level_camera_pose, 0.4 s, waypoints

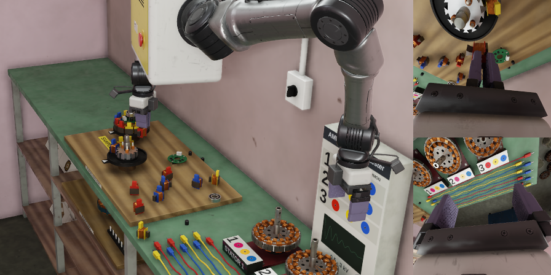R 337 758 1324, 0 100 0, 24 0 -97, 94. L -178 917 2095, 0 100 0, 40 0 92, 7. Base. Camera 1893, 1 42 91, 100 -4 0
R584690581500600500524500403094 L456729774500600500540500592007 B500500500

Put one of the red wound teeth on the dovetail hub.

L451736781500600500553500585000
